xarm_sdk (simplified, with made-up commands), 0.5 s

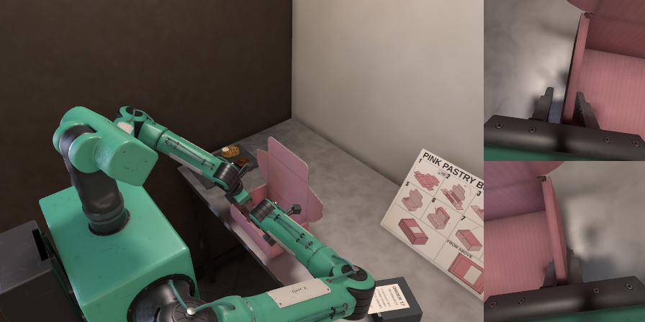R 555 79 21, 39 -1 -92, -3 -100 0, 9. L 561 323 20, 39 6 -92, -2 -100 -8, 36. Base. Camera -16 -638 1083, 41 68 -61, 83 -55 -7
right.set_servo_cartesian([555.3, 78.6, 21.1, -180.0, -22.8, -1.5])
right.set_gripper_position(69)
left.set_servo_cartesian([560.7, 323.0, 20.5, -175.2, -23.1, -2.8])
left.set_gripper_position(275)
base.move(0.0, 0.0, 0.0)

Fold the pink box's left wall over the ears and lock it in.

right.set_servo_cartesian([556.8, 77.6, 15.2, -180.2, -24.9, -1.0])
right.set_gripper_position(347)
left.set_servo_cartesian([562.1, 325.2, 4.3, -173.9, -24.9, -2.8])
left.set_gripper_position(517)
base.move(-0.1, 0.0, 0.0)
